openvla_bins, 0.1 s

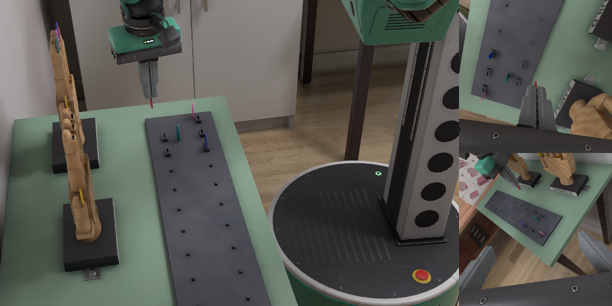R -63 -396 1351, -23 93 -29, -80 -1 61, 110. L -139 -110 1157, 0 79 61, -93 23 -29, 1. Base. Camera 787, 0 -79 -62

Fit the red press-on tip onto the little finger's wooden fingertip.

128 128 128 128 128 128 255 123 126 111 128 132 131 0 128 128 128
